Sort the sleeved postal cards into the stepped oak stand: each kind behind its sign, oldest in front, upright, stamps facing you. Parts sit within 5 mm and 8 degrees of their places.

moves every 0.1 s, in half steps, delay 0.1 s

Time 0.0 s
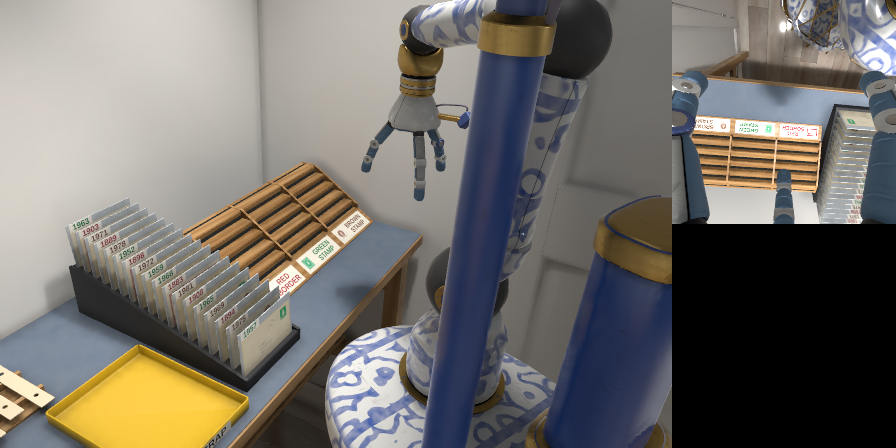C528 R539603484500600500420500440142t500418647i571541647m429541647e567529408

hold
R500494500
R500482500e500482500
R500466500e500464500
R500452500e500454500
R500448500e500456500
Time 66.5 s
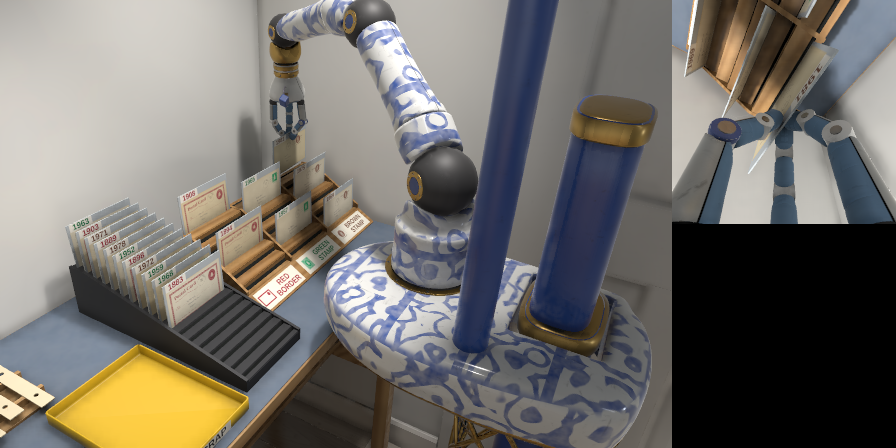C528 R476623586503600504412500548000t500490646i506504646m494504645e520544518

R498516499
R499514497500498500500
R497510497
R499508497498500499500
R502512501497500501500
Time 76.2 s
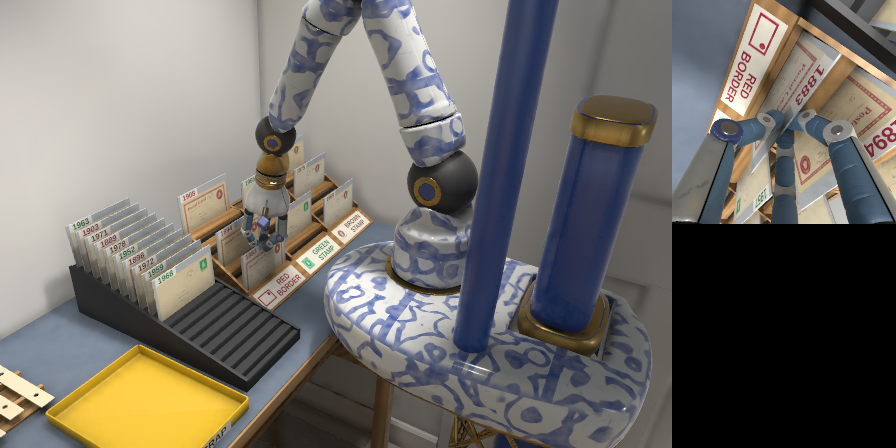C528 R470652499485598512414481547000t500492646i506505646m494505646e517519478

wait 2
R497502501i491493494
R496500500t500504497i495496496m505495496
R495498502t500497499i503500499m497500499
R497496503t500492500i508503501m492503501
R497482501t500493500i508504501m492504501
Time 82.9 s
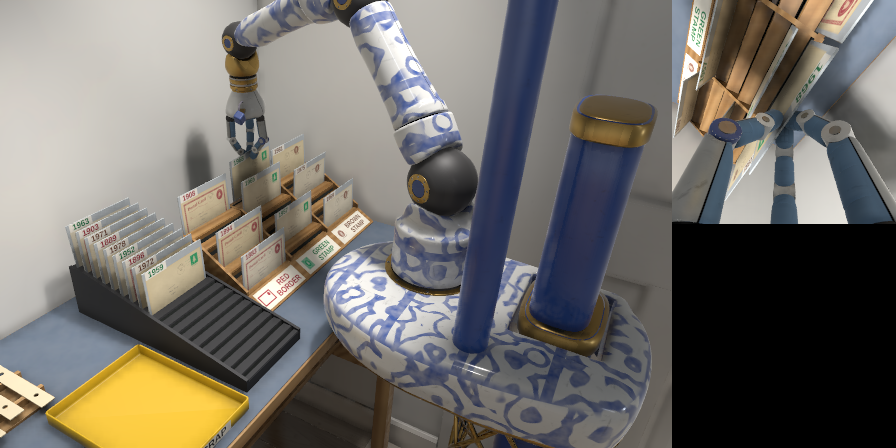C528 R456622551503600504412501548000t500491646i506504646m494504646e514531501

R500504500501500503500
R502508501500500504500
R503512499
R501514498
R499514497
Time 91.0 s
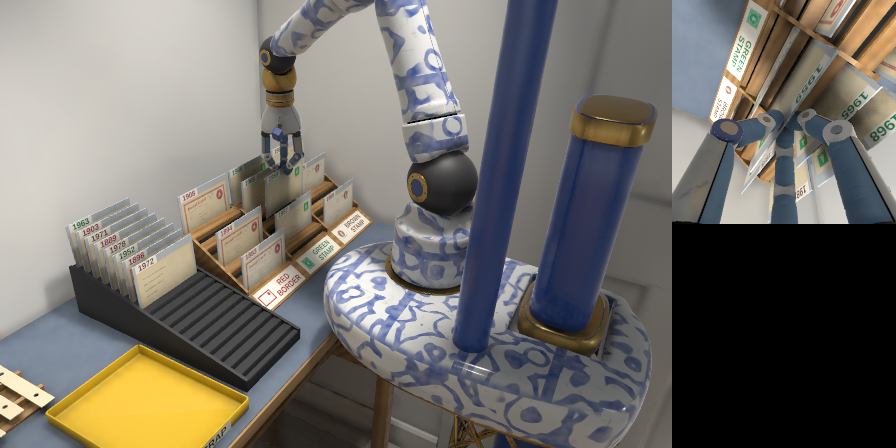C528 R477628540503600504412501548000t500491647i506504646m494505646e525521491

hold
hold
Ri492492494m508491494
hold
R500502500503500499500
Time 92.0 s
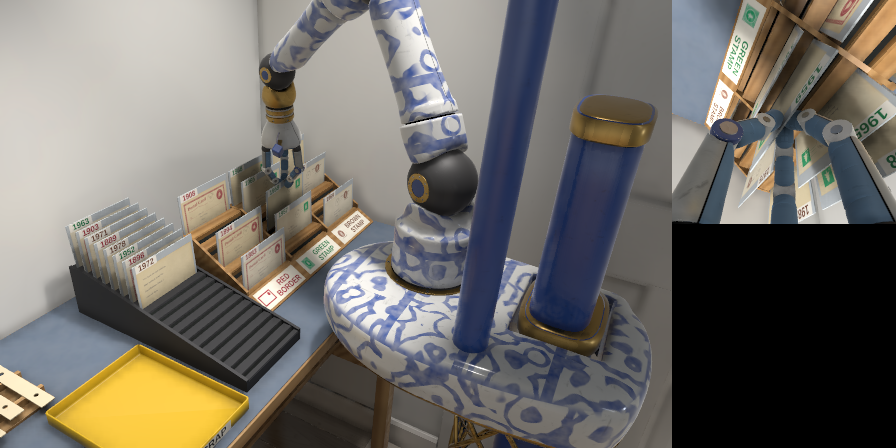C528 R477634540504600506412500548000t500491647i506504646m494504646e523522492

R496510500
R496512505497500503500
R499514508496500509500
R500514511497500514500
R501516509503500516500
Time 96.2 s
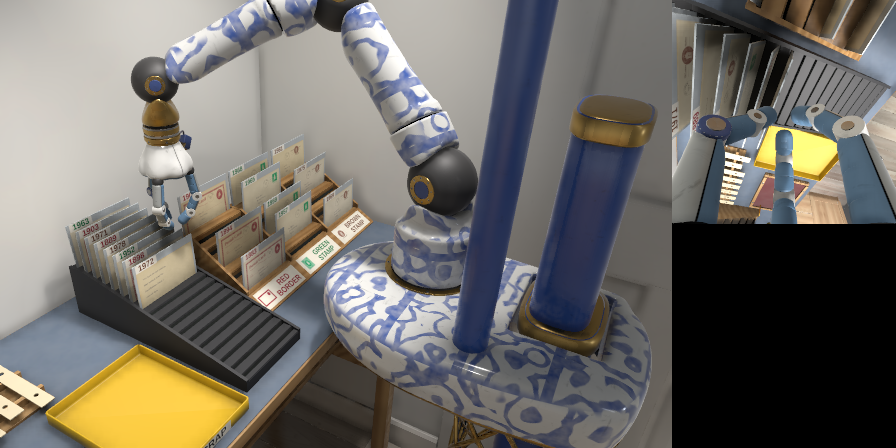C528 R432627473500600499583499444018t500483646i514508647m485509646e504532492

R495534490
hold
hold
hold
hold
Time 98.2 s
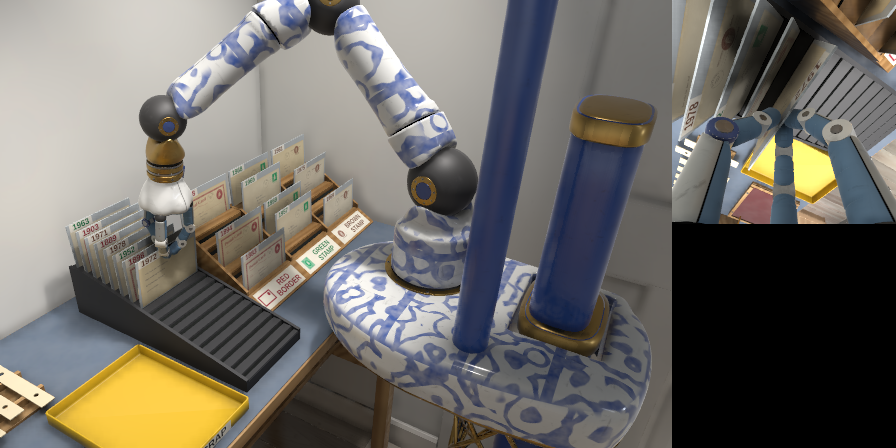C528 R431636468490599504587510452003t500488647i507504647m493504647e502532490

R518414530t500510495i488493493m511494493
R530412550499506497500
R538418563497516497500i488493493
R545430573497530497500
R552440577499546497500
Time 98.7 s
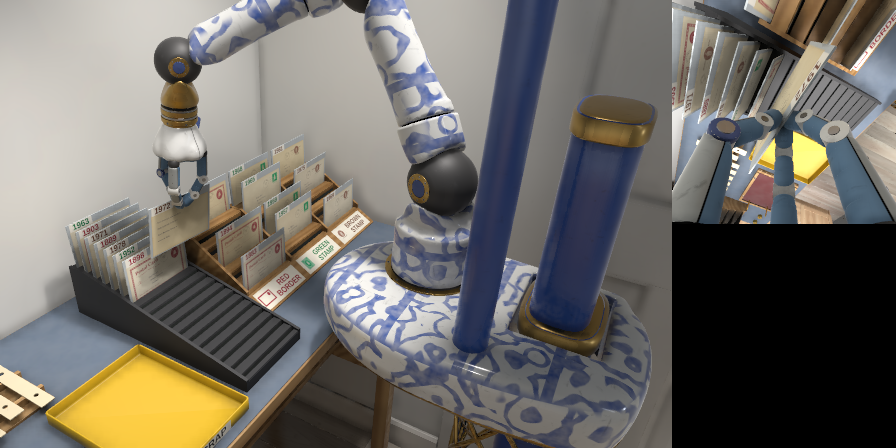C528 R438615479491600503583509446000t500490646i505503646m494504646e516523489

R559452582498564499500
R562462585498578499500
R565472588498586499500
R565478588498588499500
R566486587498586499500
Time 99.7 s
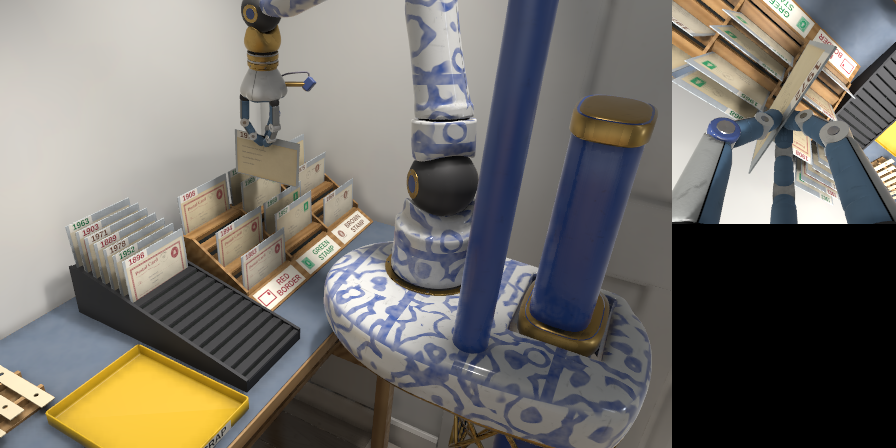C528 R471603524499600506456505410000t500490646i505503647m494504646e537514480

R565508588499588502500e512508530
R564510590500586500500
R562512592502586501500
R559516593502588501500
R554522595502588501500
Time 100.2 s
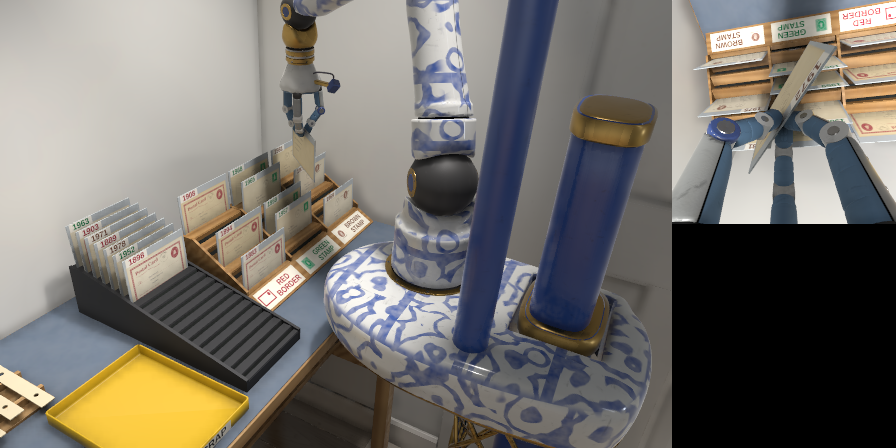C528 R488606548502600504405503468000t500490646i505503647m494504646e539516488

R547528597502586501500
R531542593504578501500
R516560583504568501500
R503578561504550501500
R496588535504534501500
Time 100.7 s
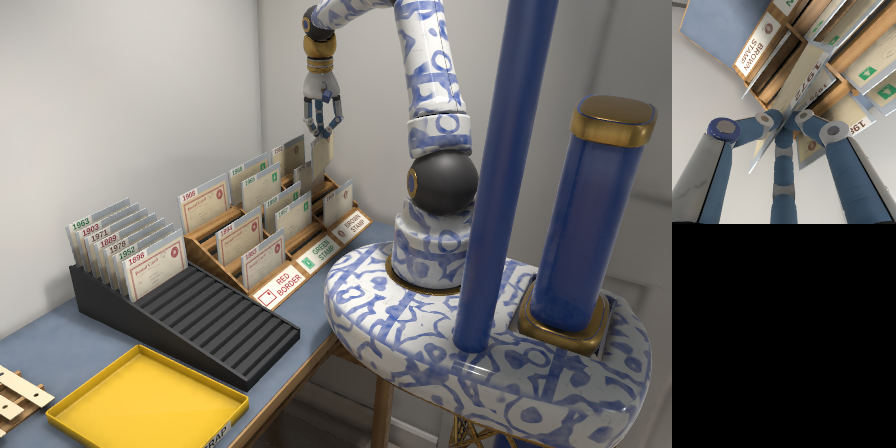C528 R497617572504600503407502537000t500490646i505503647m494504646e536525504

R494576515504518501500
R495556502
R498530499
hold
hold
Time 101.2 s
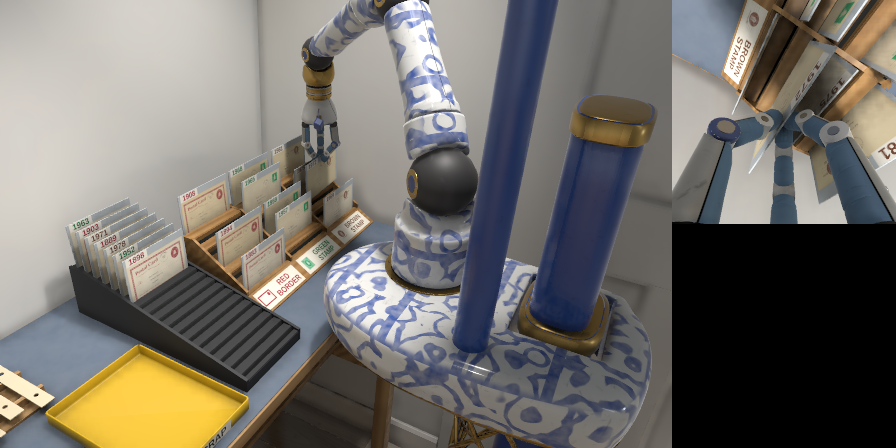C528 R496632575504600504412501548000t500490646i505503647m494504646e533532511

hold
hold
R498500499499500504500
R499504502497502507500
R499512502
R500516500
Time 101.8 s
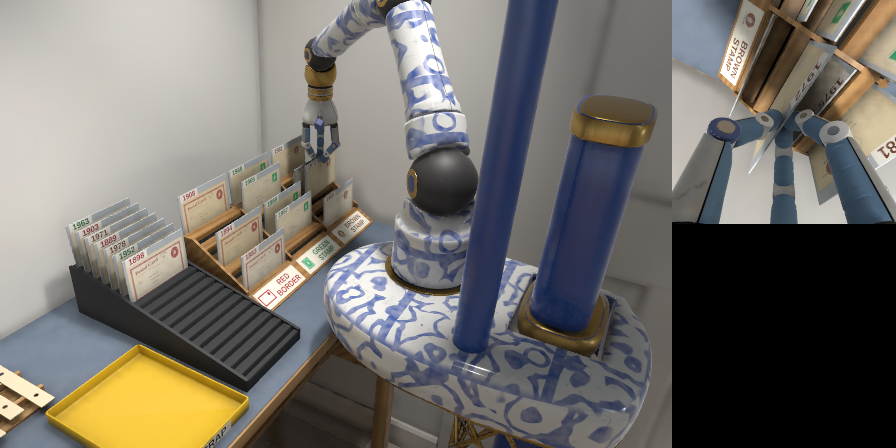C528 R496632575500600503413499549000t500490646i505503647m494504646e534532512

R497516497
R497510497
R498510499499498502500
R496512505497498503500
R498514510495500507500
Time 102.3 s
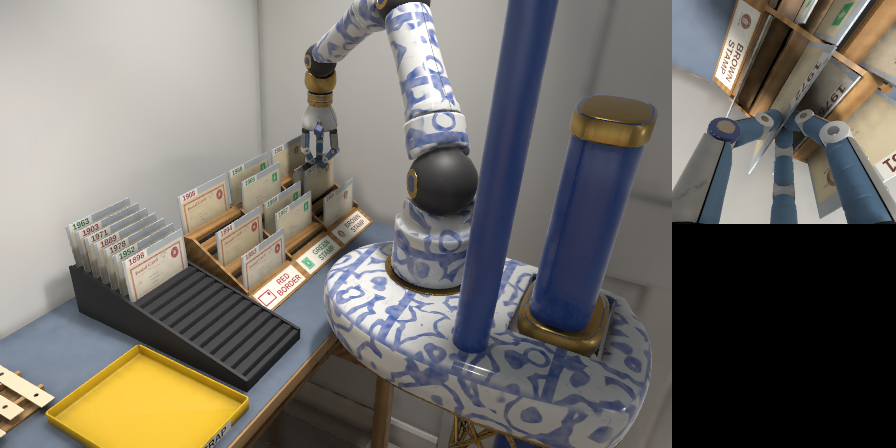C528 R495636575499600502412499548000t500490646i505503647m494504646e534533513

R500514513496500511500
R502518507503500516500
R499520502508500518500
R498522499510500519500
R500518500509500516500
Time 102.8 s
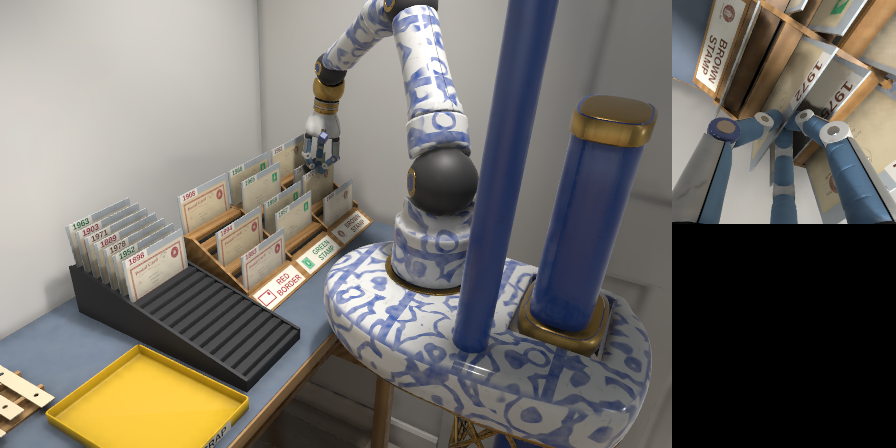C528 R495641576488599503413488548000t500490646i505503647m494504646e538535516

R502510501507500511500
hold
hold
hold
R497502501t500507496i491494493m509495494
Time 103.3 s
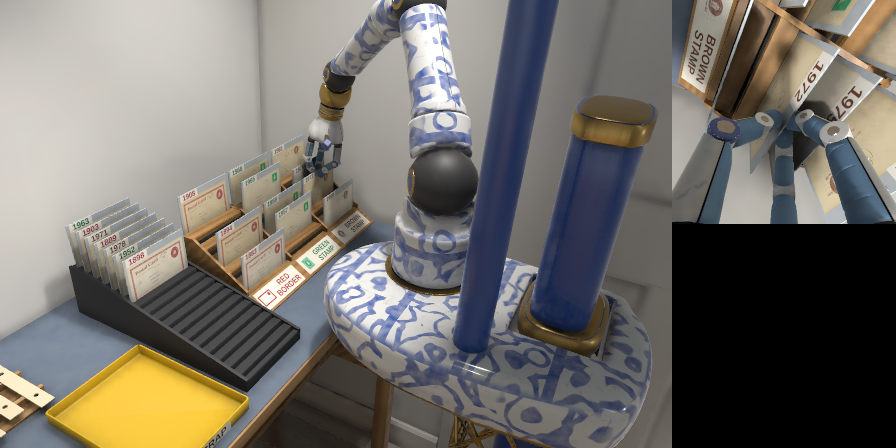C528 R495642577481598507414480547000t500490646i505504647m494504646e541534515

Rt500502498i498498497m502499497
R497500503t500495500i506503500m494503500
R497496503t500494501i509505501m492505501
R497480501t500494501
R498462495t500496501
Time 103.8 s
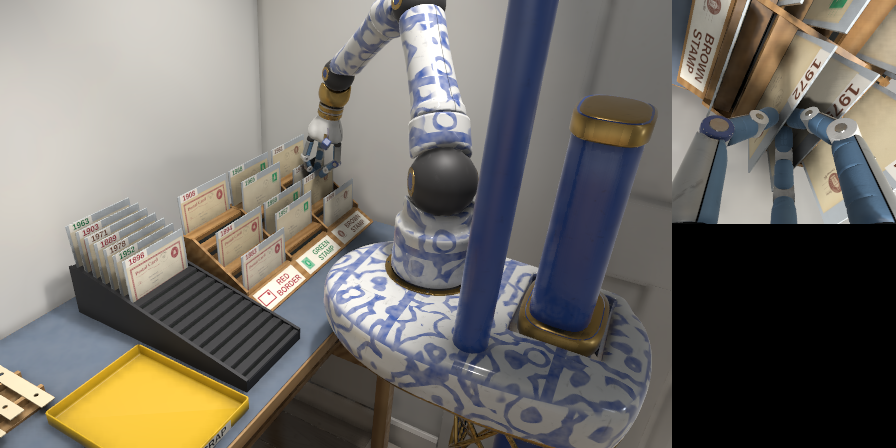C528 R494642577481598507414480547012t500485647i511506646m488507646e541534516

R498444478t500499500
R493432455499500497500e507458452
R481434431
R466442415498500495500
R450456404
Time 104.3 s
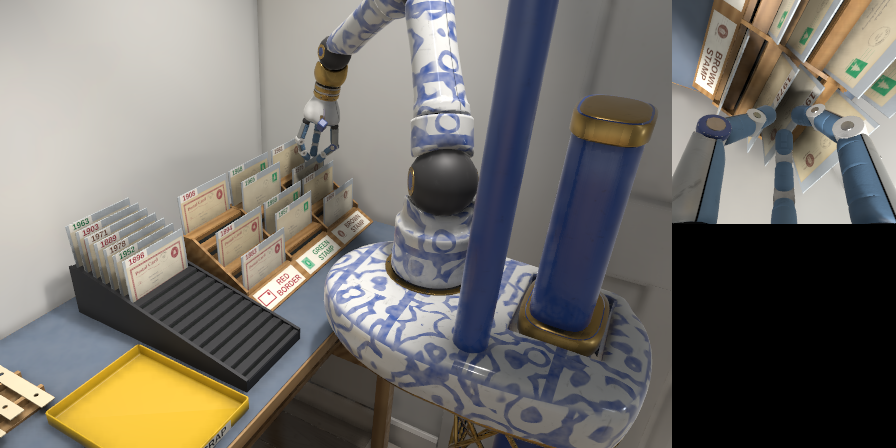C528 R491627566482598507414481547018t500483647i514508647m485508647e542525505

R440466403497500497500
R435474405497500497500
R433480406497500497500
R431486406497500497500
R431488406497500497500
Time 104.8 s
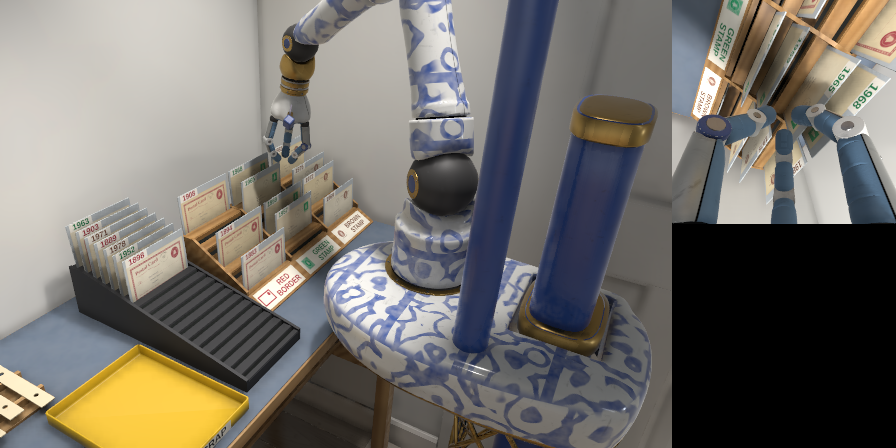C528 R476619541486599506413485548018t500483647i514508647m485509647e537517490

R428490407497500497500
R427492409497500497500
R427494411
R426498408497498497500
R426500408
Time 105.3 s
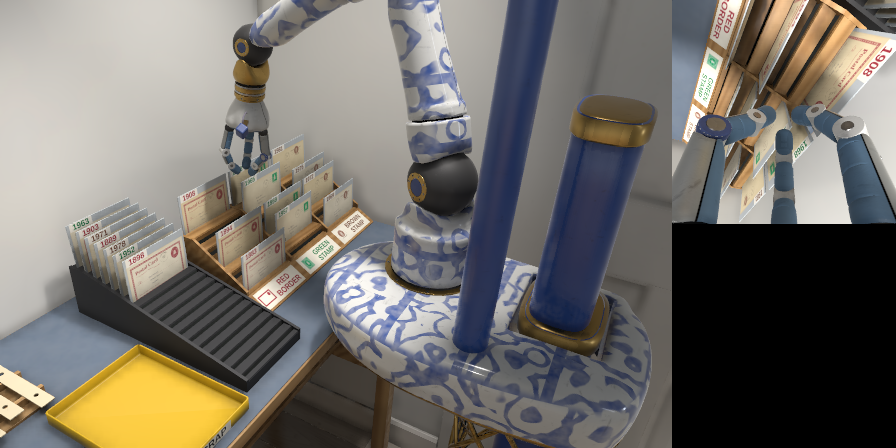C528 R457617517489599504413488548018t500483647i514508647m485509647e529516483

R425502410499500497500e458514499
R427504411499500497500
R427508411497500497500
R427516411
R427524411499500497500
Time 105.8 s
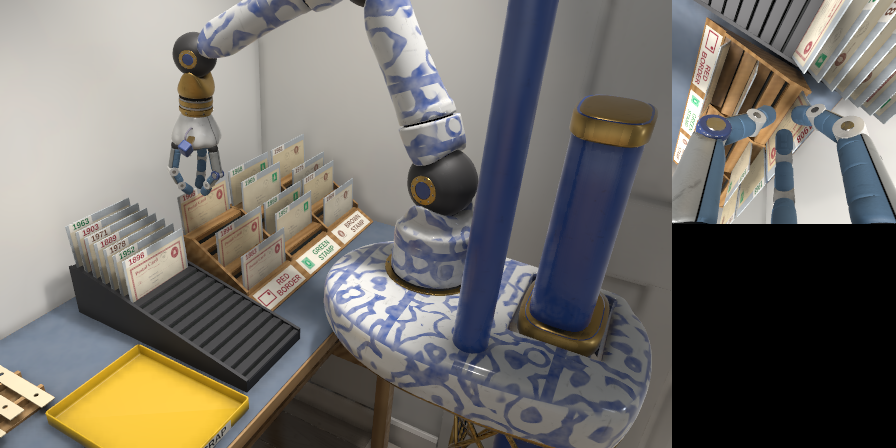C528 R438619493493600503412493548018t500483647i515508647m485509647e517520482

R432536415
R440548422498500499500
R458554441498500499500
R475552465498500499500
R489534485
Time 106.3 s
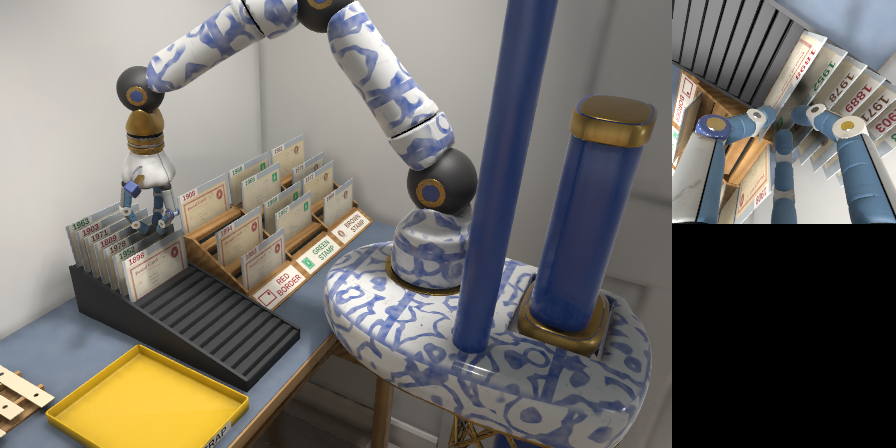C528 R423630473496600502412495548018t500483647i515508647m485509647e500529478

hold
hold
hold
R500514504
R502526507t500501500i499499500m501499500
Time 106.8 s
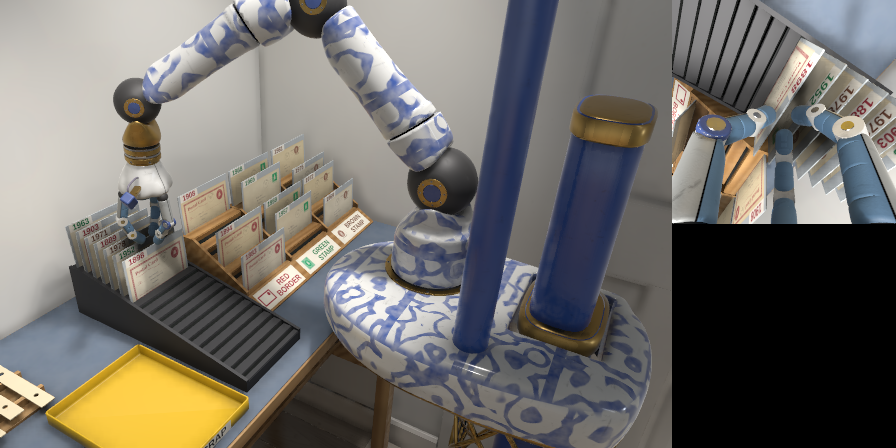C528 R422633472495600502412495548018t500483647i515508647m485509647e497532478

R505528504t500504498i494497497m505497497
R507520498t500502500i497498500m502498500
R508516496t500504500i495497500m504498500
R508512496t500503501
R505508498t500504500i496497500m504498500
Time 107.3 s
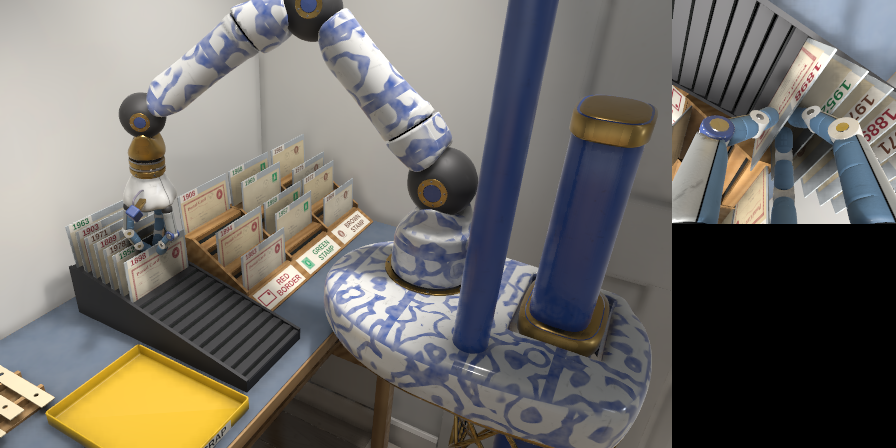C528 R424639472495600502412495548010t500486646i510506647m489506647e495533479

R503502497t500505500i495497500m504497500
R503498499t500505500i495497500m504497500
R501494498t500499500i500500499m504497500
R500492500t500502499i497497498m503498499
R500484500t500506497i493495496m506496496
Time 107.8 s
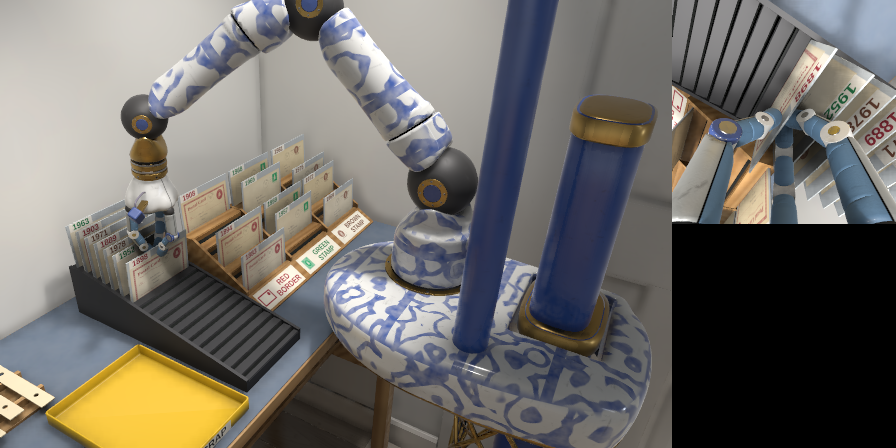C528 R424639472495600502412495548003t500488647i507505647m493504648e496533478

R502470501t500511495i488493493m509495493
R504454501i488493493m510494493
R512436513501500498500t500510495m511494493
R522424527501500496500i489492493e540472507
R537428548500500496500
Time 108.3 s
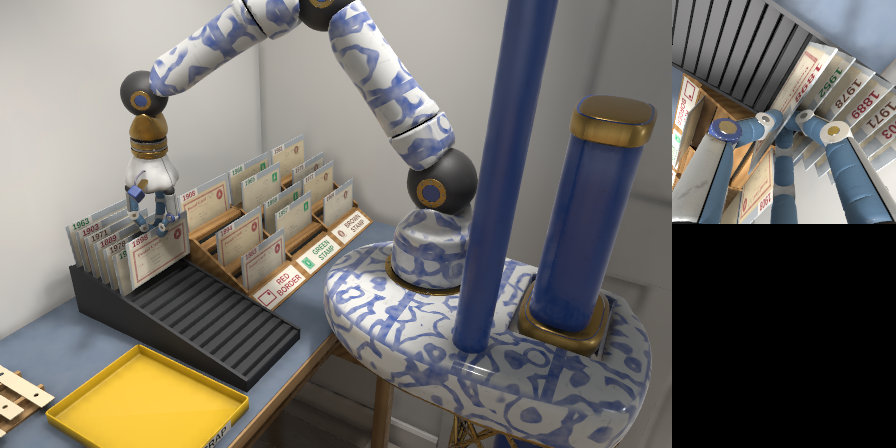C528 R426628474496600502412495548000t500490647i505504647m493504646e500529478

R550442566500500494500
R559458577
R561472583502500494500
R562492585502500494500
R561510583500500494500
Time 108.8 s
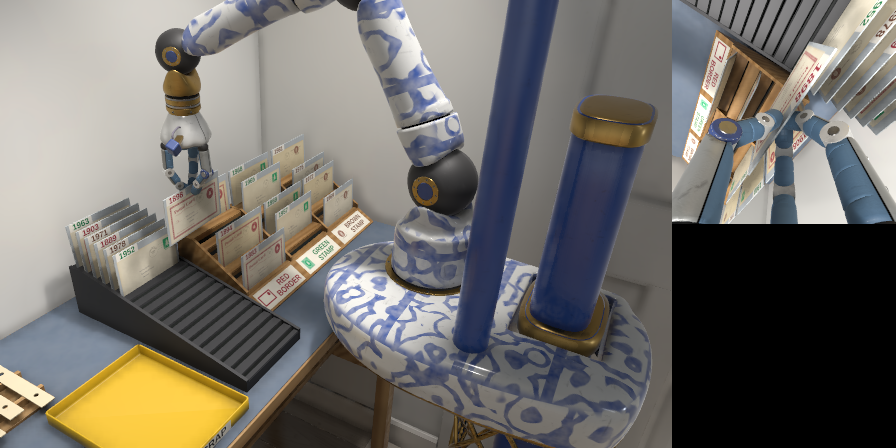C528 R440616492499600503412498548000t500490647i505504647m493504646e513521481

R555528576
R546542564502500494500
R531546542
R514542520
R504524506
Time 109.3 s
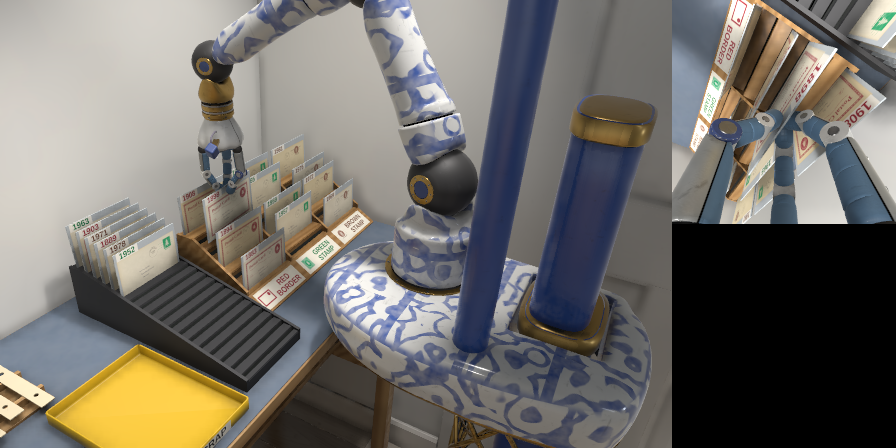C528 R451625508503600503412501548000t500490647i505504647m493504646e518521486

R501508503
hold
hold
R500502500499500502500
R500506500498500506500
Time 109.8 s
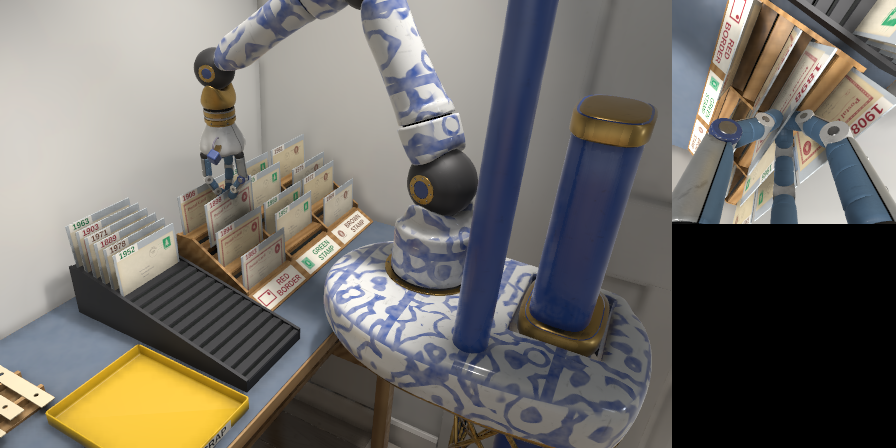C528 R451627509503600504412501548000t500490647i505504647m493504646e517522487

R502512501i490491493
R502518501
R499516497
R497510497499500502500
R496508499497500501500
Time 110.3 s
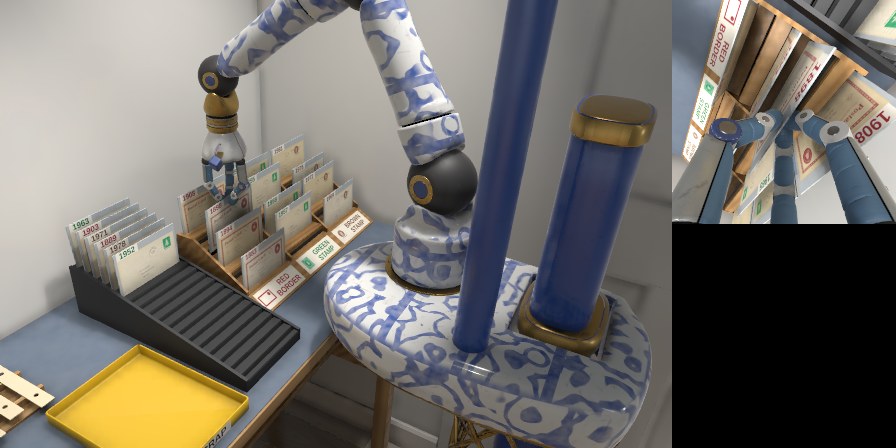C528 R451631508500600503412499548000t500490647i505503647m494504646e517523488

R496512505497500503500
R498514510495500507500
R500514511496500511500
R502518507501500515500
R499522504506500517500
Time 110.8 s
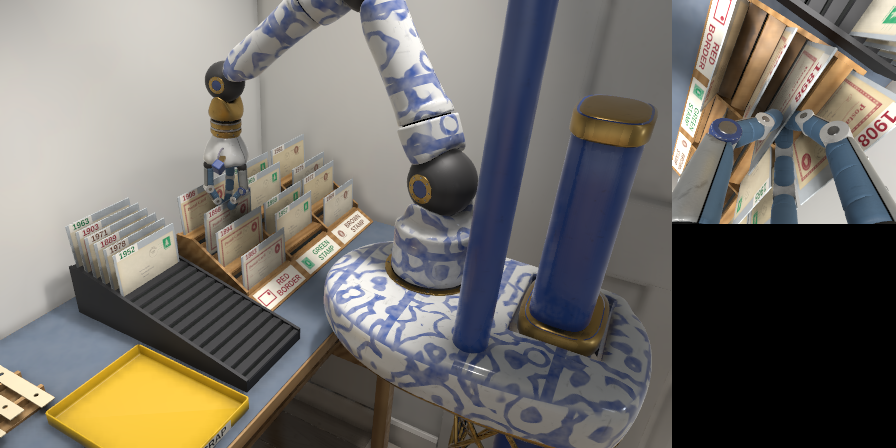C528 R451634510494600499412495548000t500490647i505503647m494504646e517524490

R500522500510500519500
R500516500511500517500i488493492
R500510500507500511500
hold
R500500500
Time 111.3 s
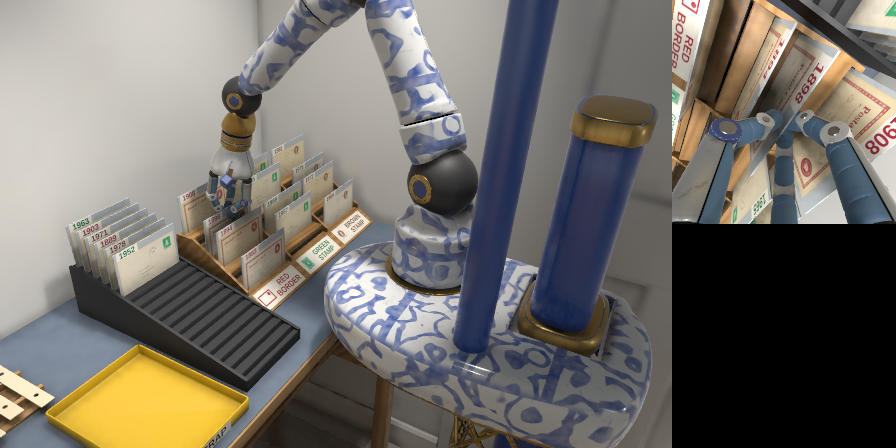C528 R450638510482598506414481547000t500491646i505504647m494504646e519522488

hold
Ri489492493
R497500501t500505497i494495495m506496495
R497500503t500498499i503500498m498501498
R497498503t500493500i509504500m493504500
R497494501t500493500m492504501
R500482500t500494500i507504501
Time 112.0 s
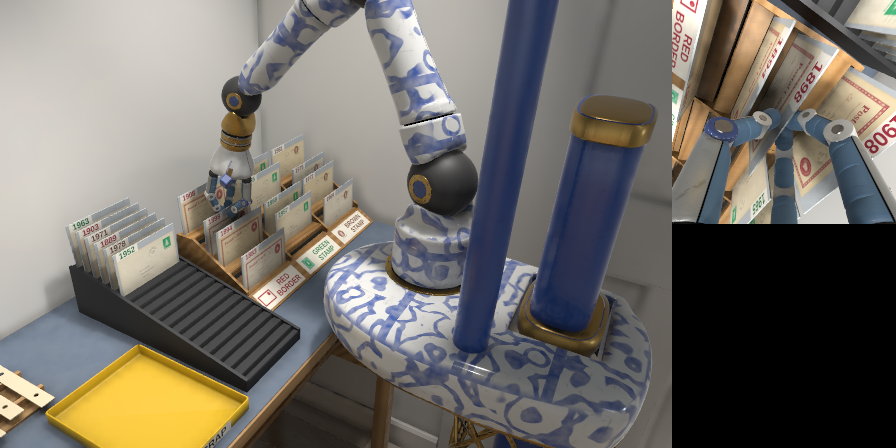C528 R450638510482598506414481547005t500487646i508505645m492505645e519522488

R499468497t500498500
R490448488501500498500
R477434476500500496500e511488483
R459436457498500493500
R443448442496500492500
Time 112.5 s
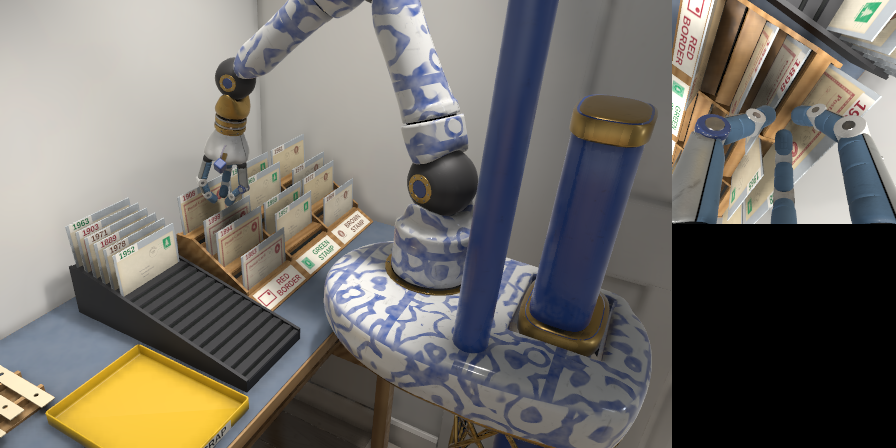C528 R447628508483598506414482547018t500482646i515508646m485508647e522519485

R430466429496500492500
R428480424496500492500
R428496424498500495500
R427510426498500495500
R430528429498500495500
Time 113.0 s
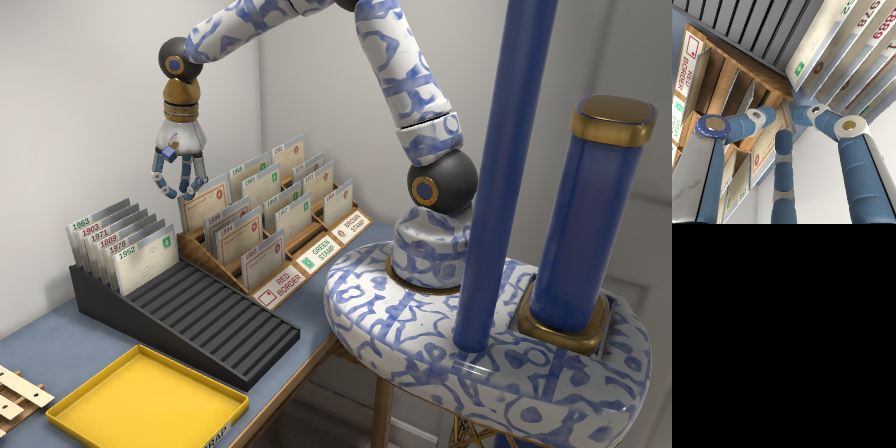C528 R431620490490599504413489547019t500482646i515509646m485508647e511523482

R438544438498500495500
R457552456498500495500
R475548476
R491530490
R499510497
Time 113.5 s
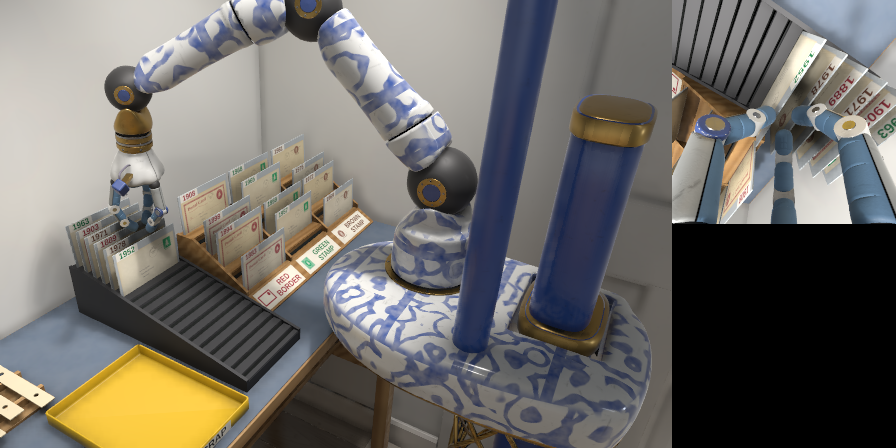C528 R417630476495600502412495548019t500483646i515509646m485508647e495534479

hold
hold
R500514500
R503526499t500502500i498499500m502499500
R505528498t500503499i497498498m504498498
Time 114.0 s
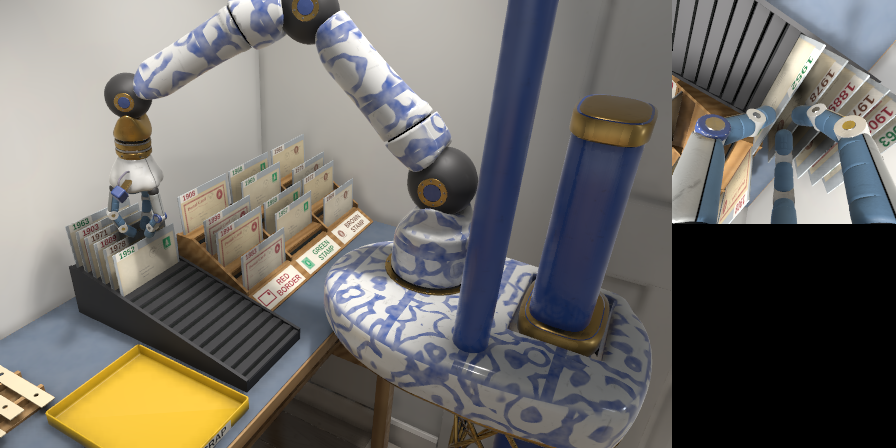C528 R417633476495600502412494548019t500482646i515509646m485508647e494535479

R508522496t500502500i499499500m502499500
R508516496t500504500i497498500m504498500
R506512496i498499501
R505508498t500504500i497498500m504498500
R505502498t500504500i496498500m504498500
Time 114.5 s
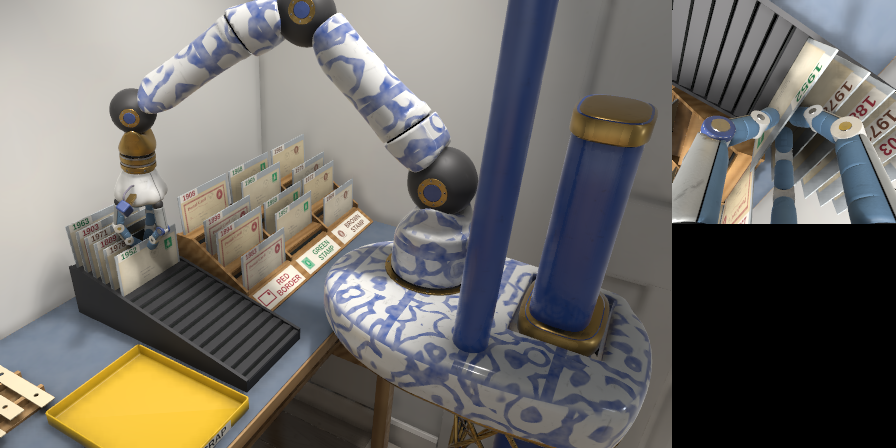C528 R419638475495600502412494548010t500487646i512507646m489506647e493535479

R503498499t500504500i496498500m504498500
R500494500t500499500i496498500m504497500
R500490500t500499500i496497500m500500499
R500484500i495497500
R503470499t500504499i497498498m504497498
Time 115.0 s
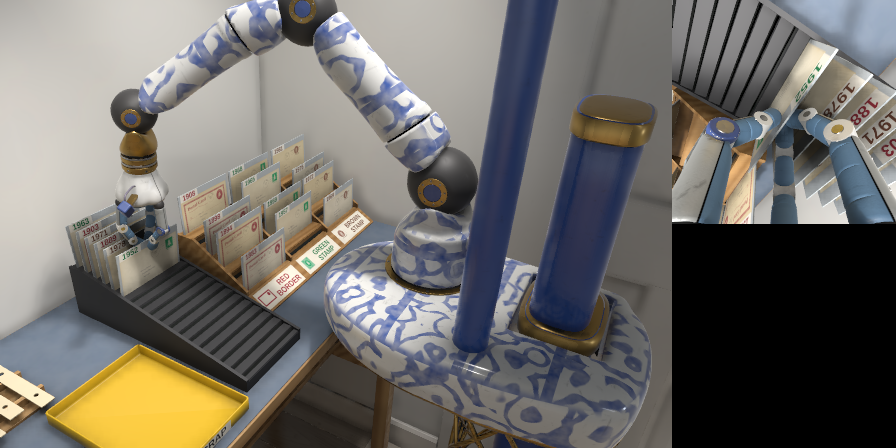C528 R419638475495600502412494548004t500488647i508505647m493505647e493535479

R504450501t500507497i494496495m509495496
R516430515501500498500t500510495i491494492m513493493e535474504
R531418531i490494493m512493493
R548418548
R559428559499500497500
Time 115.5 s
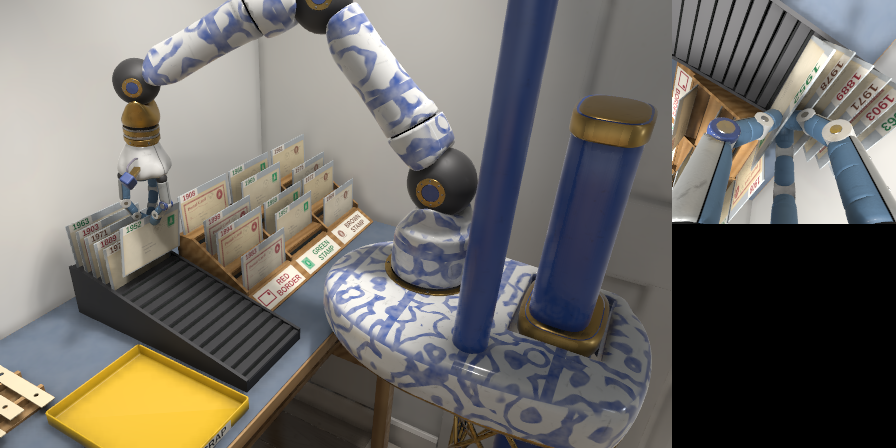C528 R422624478495600503412495548000t500490646i506503646m495504646e501529480

R568440568500500496500
R573452574
R576468577501500496500
R579480581
R581490580500502496500
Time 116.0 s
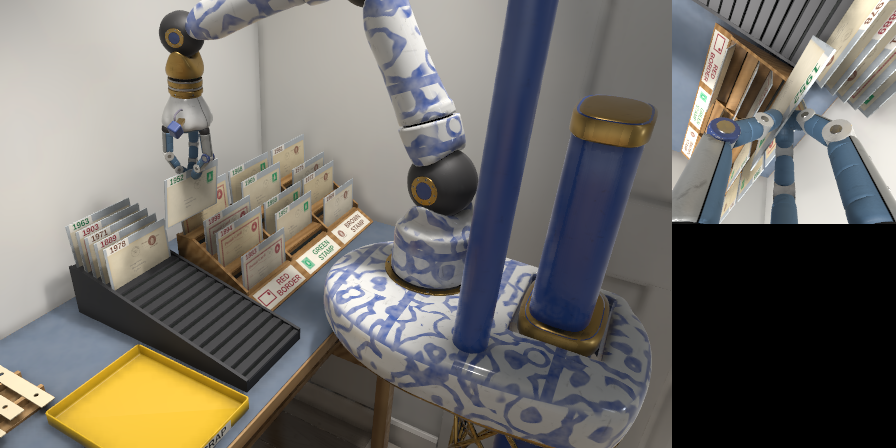C528 R440609495496600503412496547000t500490646i506503646m495504646e518519480

R584498578500502496500
R584506577501500496500
R585510575501500496500
R587514571
R588518567501500496500
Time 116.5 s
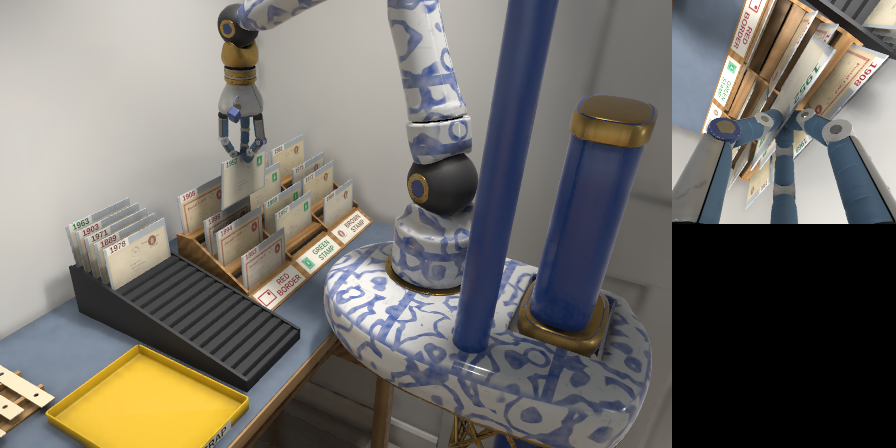C528 R462609516499600503412497548000t500490646i506503646m495504646e529515480

R591524560501500496500
R591534553501500496500
R580558538501500496500
R561580525501500496500e504510534
R539596515501500496500
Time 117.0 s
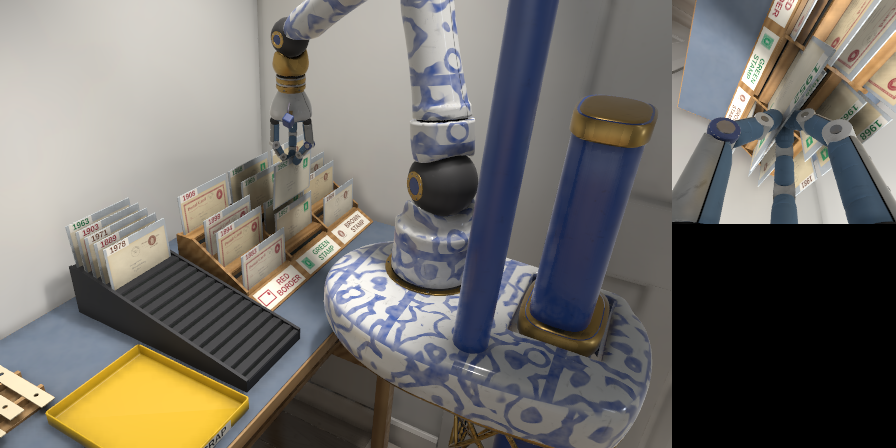C528 R484618531501600503412499548000t500490646i506503646m495504646e536514481

R521596506501500496500
R508580501
R503556499
R502528501
R500508500
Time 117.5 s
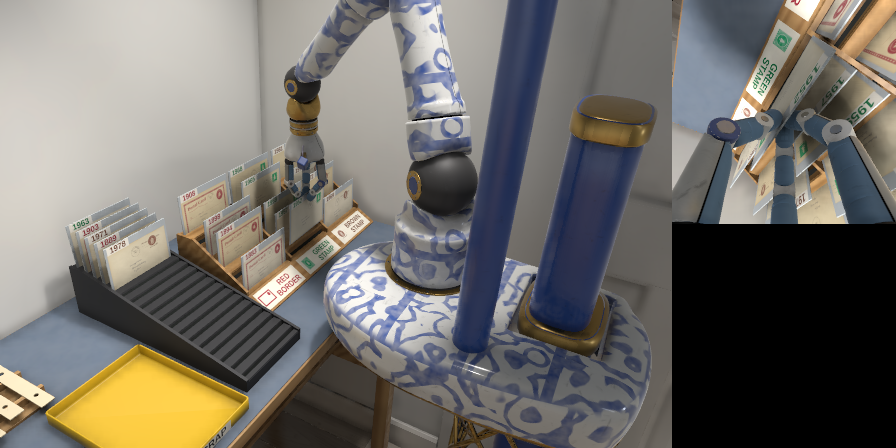C528 R490639533503600504412501548000t500490646i506503646m495504646e532519492

hold
hold
R499502497505504498500
R500506496512506496500
R498512495
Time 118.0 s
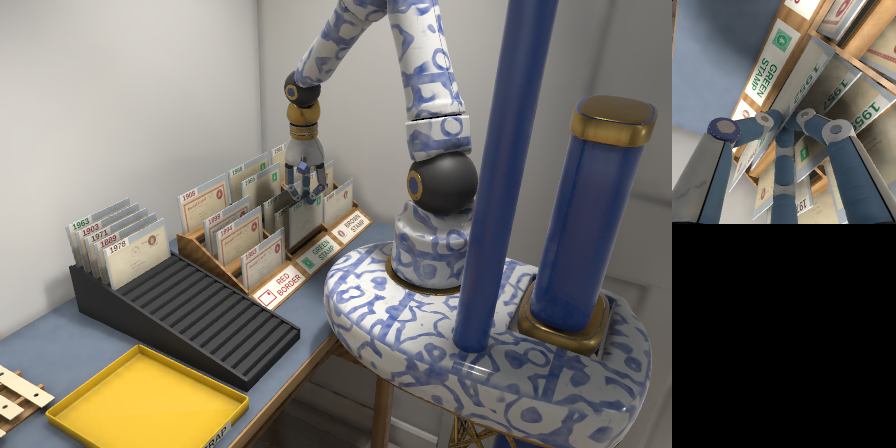C528 R490641533504600505413501549000t500490646i506503646m495504646e531520492

R498514499504502500500
R498514499
R499510497
R496510499
R496512505497500501500
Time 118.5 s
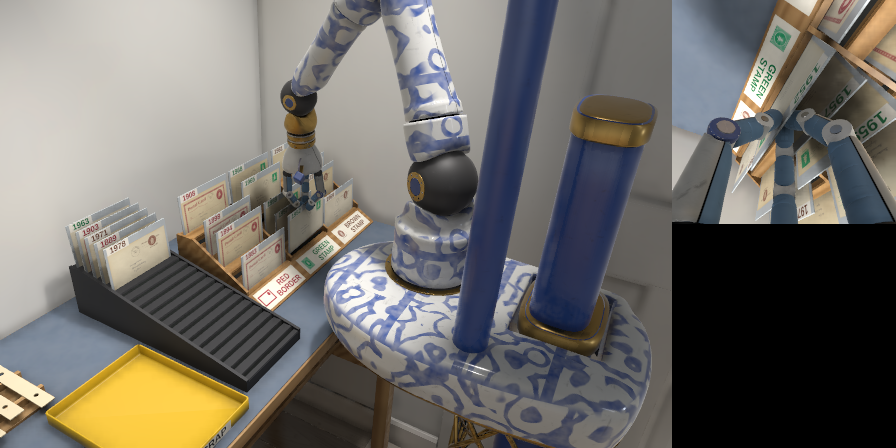C528 R490644532505599510414499551000t500490646i506503646m495504646e528520492

R498514510495500507500
R500514511497500514500
R502516507502500518500
R501520503508498518500
R500522500510500519500
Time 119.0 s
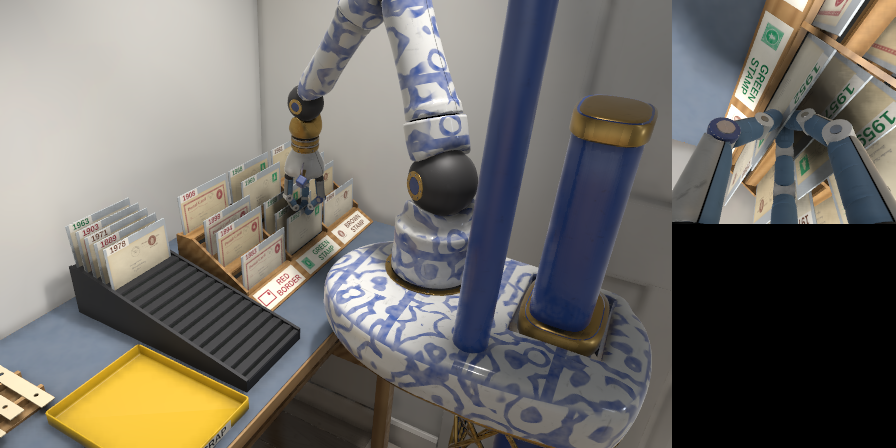C528 R489648534497600508414493551000t500490646i506503646m495504646e530522496

R498518499511500517500
R500510500507500511500
hold
hold
hold
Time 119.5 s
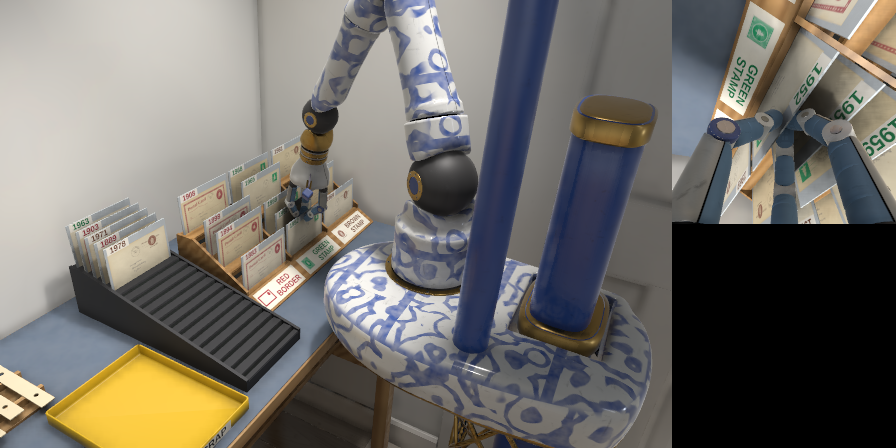C528 R489651534486598515415480550000t500490646i506504646m495504646e531521496

R497500501t500504498i495497497m505496497
R497500503t500500501i499500500m501500500
Rt500499500i501501500m499501500
R497496501t500499500i501501500m498501500
R497482501t500499499i502501500
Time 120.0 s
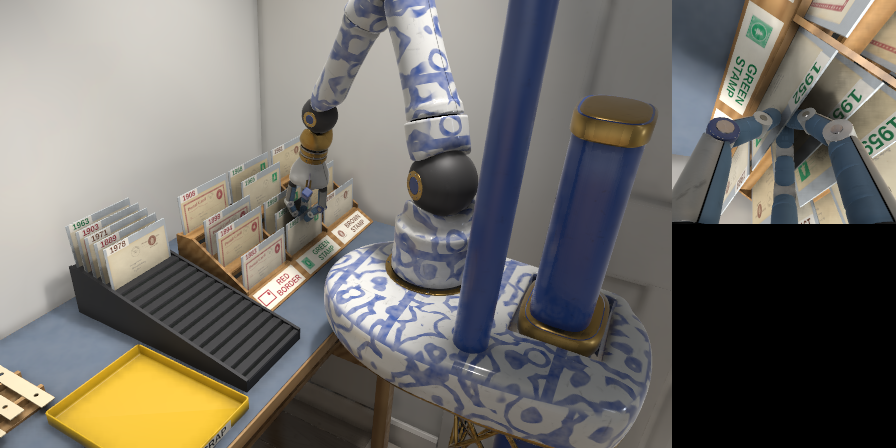C528 R488651534486598514415480550004t500488647i508504647m494505647e531521496

R498464499t500498499i502501500m498501500
R492438493498500499500t500495499i506503500m493504500
R480420484496500499500t500495499i505503500
R460418470497500497500t500498500
R440428454497498497500i502502500
